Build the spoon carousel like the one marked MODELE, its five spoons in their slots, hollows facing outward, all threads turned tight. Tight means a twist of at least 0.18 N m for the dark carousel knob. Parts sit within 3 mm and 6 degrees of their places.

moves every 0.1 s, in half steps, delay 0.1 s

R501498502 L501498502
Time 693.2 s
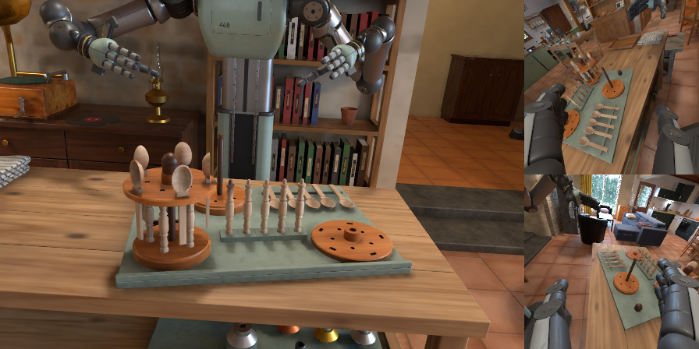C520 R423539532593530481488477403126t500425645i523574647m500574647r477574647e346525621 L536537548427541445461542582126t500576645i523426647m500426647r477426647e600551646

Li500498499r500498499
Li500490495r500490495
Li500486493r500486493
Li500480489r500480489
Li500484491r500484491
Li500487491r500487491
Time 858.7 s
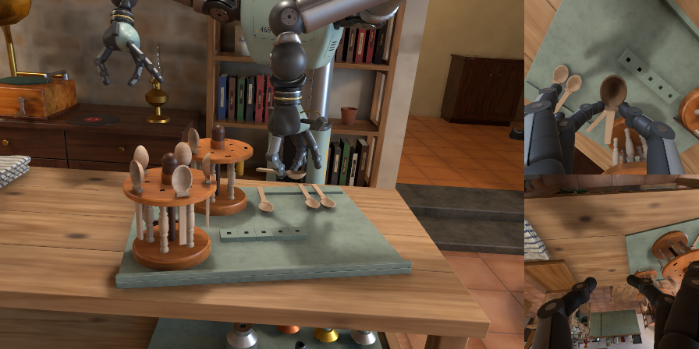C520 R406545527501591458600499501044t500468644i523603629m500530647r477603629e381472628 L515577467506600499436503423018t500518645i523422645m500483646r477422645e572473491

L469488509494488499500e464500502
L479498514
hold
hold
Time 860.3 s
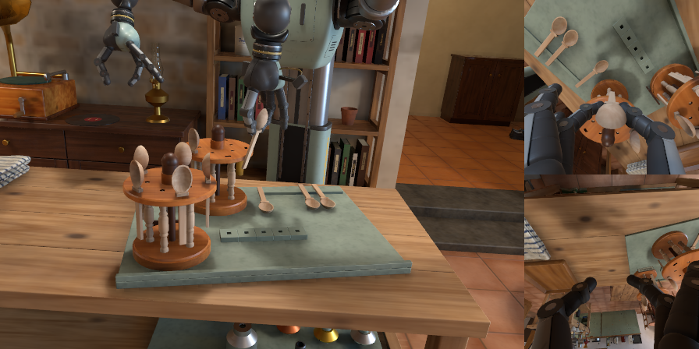C520 R406545527501591458600499501044t500468644i523603629m500530647r477603629e381472628 L495557476488599508444500417018t500518645i523422645m500483646r477422645e571464493

L489474511503500508500
L506450499
L506424499500498500500
L497412506500496496500e482442524
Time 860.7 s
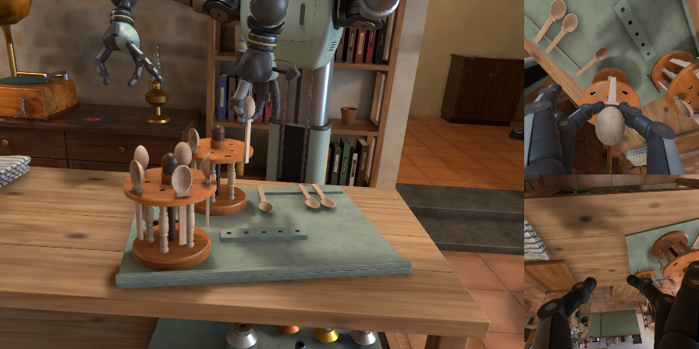C520 R406545527501591458600499501044t500468644i523603629m500530647r477603629e381472628 L494549477485598510444500417018t500518645i523422645m500483646r477422645e573460494

L483406514497494494500e465422536
L468414523495492492500e448422543
L445440536495492492500e429446537
L424468548495492492500
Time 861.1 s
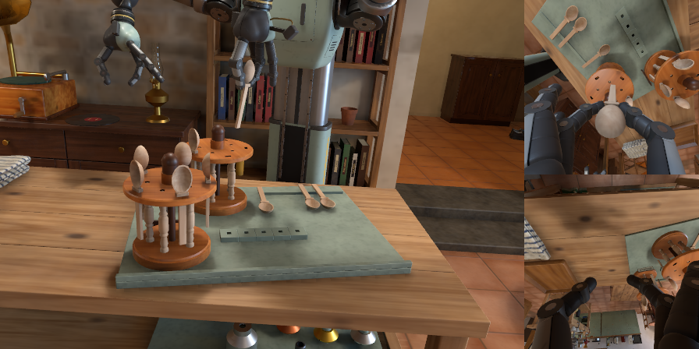C520 R406545527501591458600499501044t500468644i523603629m500530647r477603629e381472628 L488530481489599507448500414018t500518645i523422645m500483646r477422645e563445503

L417490552495492492500
L417502554495492494500e403488538
L425522550495492494500e409498539
L436540545493492495500
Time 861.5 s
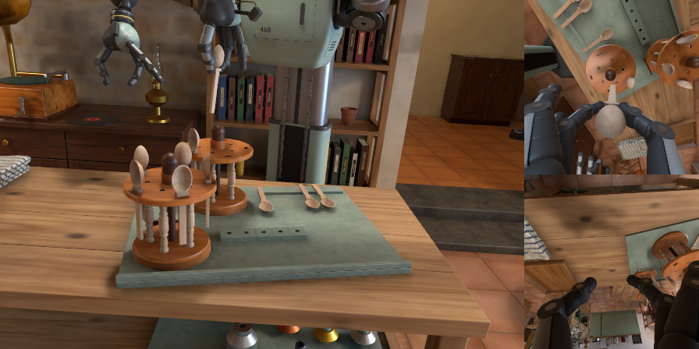C520 R406545527501591458600499501044t500468644i523603629m500530647r477603629e381472628 L467530493495600503454500411018t500518644i523422645m500483646r477422645e543443510

L459558530496494496500
L477568516496494496500
L492562505
L498544502498498500500
